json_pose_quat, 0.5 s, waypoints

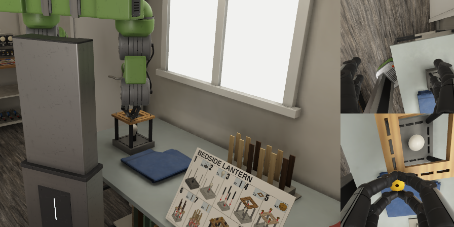R 454 0 219, 0 0 -100, 82 -58 0, 0, tips 19 -3 146, 18 4 146, -18 3 146, -18 -3 146. L 469 422 341, 0 -1 -100, 75 -66 0, 126, tips 18 74 147, 18 -74 147, -18 -74 147, -18 74 147. Base. Camera -1012 -714 826, 89 30 -34, 34 -94 4
{"right": {"position": [0.454, 0.000, 0.219], "rotation": [0.001, -0.888, -0.461, 0.002], "gripper": 0.000, "thumb": [0.019, -0.003, 0.146], "index": [0.018, 0.004, 0.146], "middle": [-0.018, 0.003, 0.146], "ring": [-0.018, -0.003, 0.146]}, "left": {"position": [0.469, 0.422, 0.341], "rotation": [0.003, 0.911, 0.413, -0.002], "gripper": 0.126, "thumb": [0.018, 0.074, 0.147], "index": [0.018, -0.074, 0.147], "middle": [-0.018, -0.074, 0.147], "ring": [-0.018, 0.074, 0.147]}, "base": [0.000, 0.000, 0.000]}

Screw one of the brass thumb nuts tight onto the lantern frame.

{"right": {"position": [0.455, 0.000, 0.216], "thumb": [0.019, 0.004, 0.142], "index": [0.018, -0.008, 0.140], "middle": [-0.018, -0.009, 0.140], "ring": [-0.018, 0.009, 0.140]}, "left": {"position": [0.469, 0.422, 0.340]}}
